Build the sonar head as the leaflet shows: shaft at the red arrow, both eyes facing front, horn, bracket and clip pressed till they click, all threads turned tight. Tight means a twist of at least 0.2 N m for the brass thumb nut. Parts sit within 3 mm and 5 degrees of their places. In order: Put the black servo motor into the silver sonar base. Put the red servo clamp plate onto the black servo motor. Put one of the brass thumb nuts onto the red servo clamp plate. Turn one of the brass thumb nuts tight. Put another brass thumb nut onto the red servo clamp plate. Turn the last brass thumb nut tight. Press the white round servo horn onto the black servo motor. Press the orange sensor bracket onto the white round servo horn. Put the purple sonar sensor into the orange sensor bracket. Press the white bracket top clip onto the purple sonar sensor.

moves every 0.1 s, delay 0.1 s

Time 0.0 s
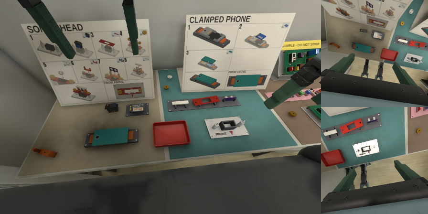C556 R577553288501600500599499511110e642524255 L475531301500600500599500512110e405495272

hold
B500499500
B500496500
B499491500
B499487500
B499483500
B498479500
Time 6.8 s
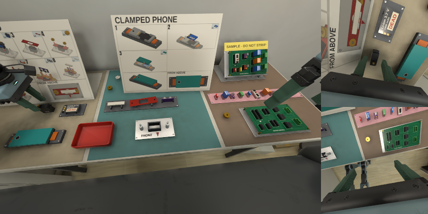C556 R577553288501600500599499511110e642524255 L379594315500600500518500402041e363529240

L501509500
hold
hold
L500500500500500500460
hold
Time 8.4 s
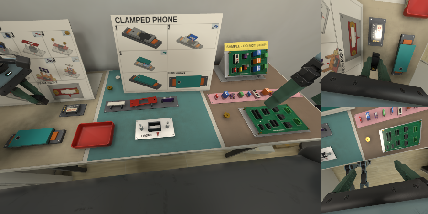C556 R577553288501600500599499511110e642524255 L391582313500600500488500401019e364525240

L562500490500549499500e511492520
L562500490500550499500e514492524
L563500489500550499500e517491527
L562500489500549499500e521491530
L562500489500549500500e525493533
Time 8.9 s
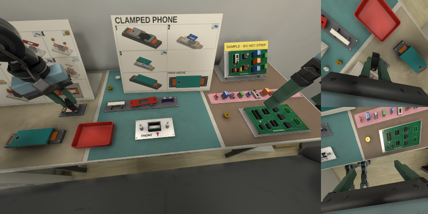C556 R577553288501600500599499511110e642524255 L425582308500600500413500451019e371520252

L562500489500550500500e530493535
L562499489500549499500e534494535
L562499489500549499500e538496535
L562500490500550499500e544497535
L562500490500550499500e547500533
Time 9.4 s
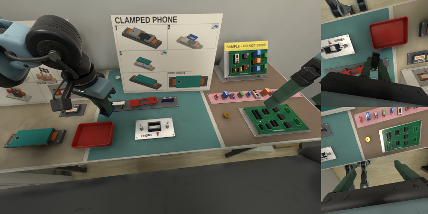C556 R577553288501600500599499511110e642524255 L459582301500600500409500541019e388517271

L562500489500549499500e550501530
L560501490500547499500e551502526
L554502491500543499500
L536510494500529500500
L518517497500515500500
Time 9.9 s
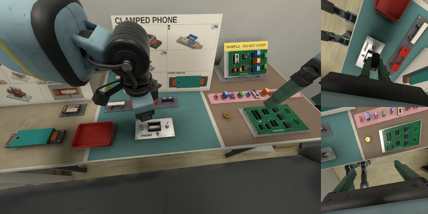C556 R577553288501600500599499511110e642524255 L491583296500600500476500597019e414517286

L505513499
hold
hold
L500500500500500500500
hold
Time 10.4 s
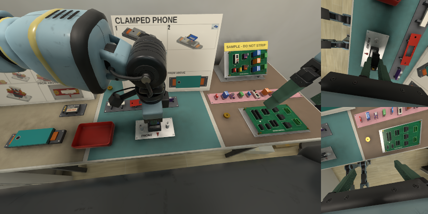C556 R577553288501600500599499511110e642524255 L496587295500600500489500599019e419521289

L500505498
L499509496500501500500
L499510497
L500508499
L500505500
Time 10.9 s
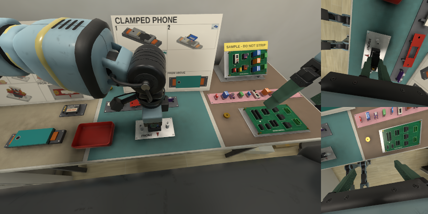C556 R577553288501600500599499511110e642524255 L496591294500600500490500600019e419522289

hold
hold
L501511500
L501518500
L501522500
L501512501500500500515
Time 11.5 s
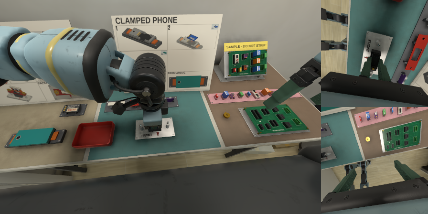C556 R577554288501600500599499511110e642524255 L496596294500600500490500599019e420525290

L501505500
hold
hold
hold
hold
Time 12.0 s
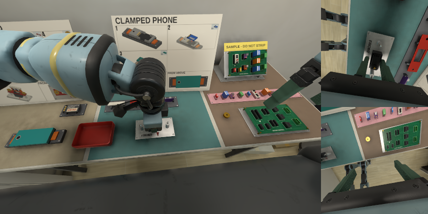C556 R577553288501600500599499511110e642524255 L496596293500600500490500600033e420526290

hold
L500492505
L499480509500499500508
L492475521500498500500e492486495
L485479535500497500513e489491495
L480489547500496500500e488498496
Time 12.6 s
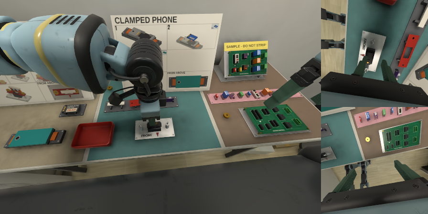C556 R577553288501600500599499511110e642524255 L493588300500600500488500599047e418522289

L478500552500495500506
L480510549500495500500
L483516542500496500500
L489522526500497500500
L496524510
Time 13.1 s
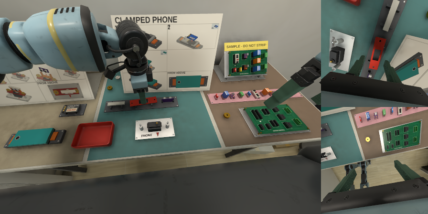C556 R577553288501600500599499511110e642524255 L483592325500600499480501598055e415526288

L500516502501500500500
hold
hold
hold
L500506498
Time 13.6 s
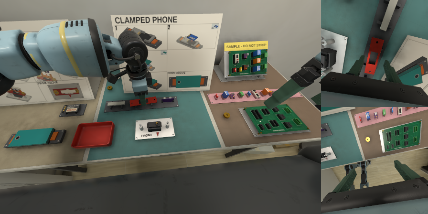C556 R577553288501600500599499511110e642524255 L483597326500600500479500598055e415530289

L500512496
L501513496
L500510499
L500506500
hold
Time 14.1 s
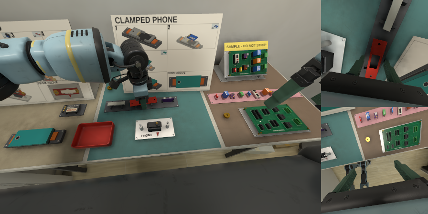C556 R577553288501600500599499511110e642524255 L483602325500600500479500598055e415532289

hold
L500500500500500500460
L500500500500500500460
L500500500500500500460
L500500500500500500462
hold
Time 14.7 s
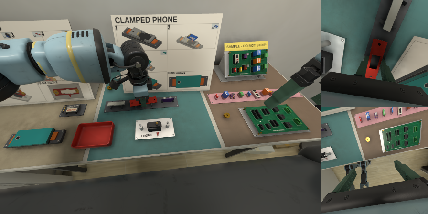C556 R577553288501600500599499511110e642524255 L483602325500600500479500598033e415532289

hold
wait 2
L500487500
L501474498
L505467488500501500500e498479497
L511467475500503500500e500476496
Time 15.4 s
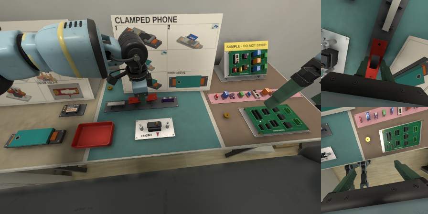C556 R577553288501600500599499511110e642524255 L483595324500600500479500598033e414530289

L517479462500504500500
L521493451500505500500
L522498450500505500500
L520501455499504500500
L514506468499503500500
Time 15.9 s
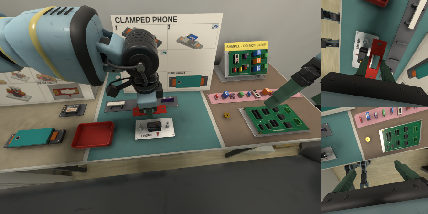C556 R577553288501600500599499511110e642524255 L493588301500600501487499599033e416522288

L508510482
L504508493
L501503498
hold
hold
L500505500
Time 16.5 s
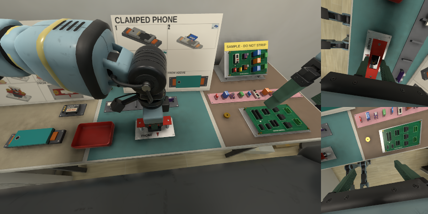C556 R577553288501600500599499511110e642524255 L496591294500600500489500599033e419523289

L499510500
L499511500501501500500
L500508500
L500504500
hold
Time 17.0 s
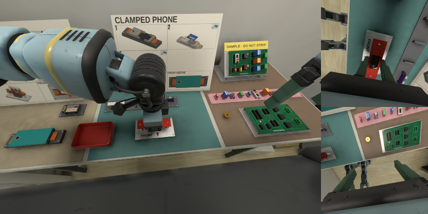C556 R577553288501600500599499511110e642524255 L496595294500600501490499600033e420525290

hold
L500500500
L500501500e501498500
L500505500e501499500
L500509500500500499515
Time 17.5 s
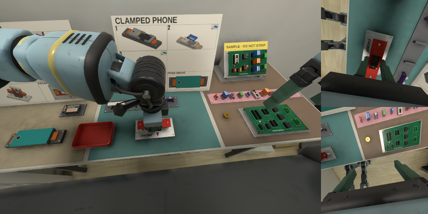C556 R577554288501600500599499511110e642525255 L496596294500600501490499600033e420526290

L500509500
L500505500500500500500
hold
L500500500
hold
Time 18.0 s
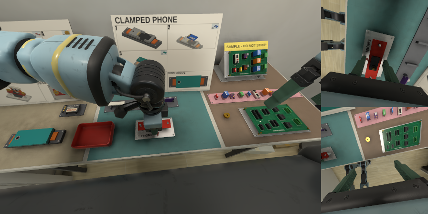C556 R577553288501600500599499511110e642524255 L496598294501600500490500600048e420526290

hold
hold
L499486501
L496473504
L483472516500502500500
L469479528500504500500
